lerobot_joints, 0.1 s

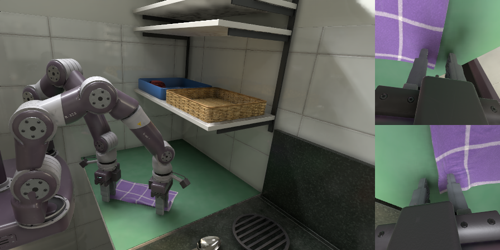R joints 7 6 49 89 0 36 -140, 413 -234 859, 1 0 -100, 73 69 0, 32. L joints -52 20 20 113 -1 27 6, 266 -75 859, 0 1 -100, -73 -69 -1, 32. Torso joints 637. Base. Camera 100 -836 1415, 53 79 -33, 84 -54 6
{"right_j1.pos": 7.1, "right_j2.pos": 5.8, "right_j3.pos": 49.2, "right_j4.pos": 88.9, "right_j5.pos": -0.4, "right_j6.pos": 35.7, "right_j7.pos": -140.2, "right_grip.pos": 34, "left_j1.pos": -52.2, "left_j2.pos": 20.2, "left_j3.pos": 19.6, "left_j4.pos": 113.4, "left_j5.pos": -0.8, "left_j6.pos": 27.4, "left_j7.pos": 6.4, "left_grip.pos": 34, "t1.pos": 636.8, "forward.pos": 0.0, "left.pos": 0.0, "turn_left.pos": 0.0}

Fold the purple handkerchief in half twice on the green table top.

{"right_j1.pos": 8.7, "right_j2.pos": 3.9, "right_j3.pos": 49.6, "right_j4.pos": 90.7, "right_j5.pos": -0.6, "right_j6.pos": 35.3, "right_j7.pos": -141.7, "right_grip.pos": 34, "left_j1.pos": -54.3, "left_j2.pos": 19.9, "left_j3.pos": 19.4, "left_j4.pos": 113.3, "left_j5.pos": -0.4, "left_j6.pos": 28.0, "left_j7.pos": 8.0, "left_grip.pos": 34, "t1.pos": 636.8, "forward.pos": 0.1, "left.pos": 0.0, "turn_left.pos": 0.0}
